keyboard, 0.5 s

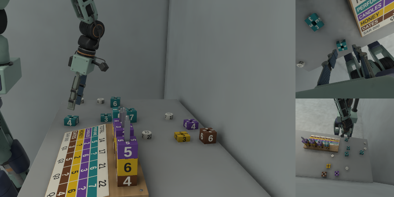R -264 299 980, -25 97 2, -8 0 -100, 58. Base. Camera 1197, 1 27 96, 100 -4 0

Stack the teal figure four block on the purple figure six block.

> a13 f9 w12 e1 j1
